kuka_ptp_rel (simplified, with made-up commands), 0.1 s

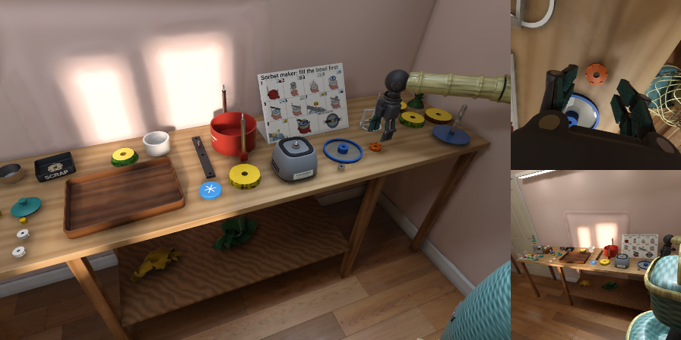R joints 153 55 27 95 -59 -83 -47, 703 -512 85, 0 0 -100, -91 41 0, 68. Torso joints 401. Base. Camera 339 680 816, 51 -57 -65, -73 -68 2

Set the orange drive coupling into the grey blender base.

PTP_REL {A1 -0.01, A2 0.04, A3 -0.13, A4 0.08, A5 -0.06, A6 0.14, A7 0.22}
GRIP(69.0)
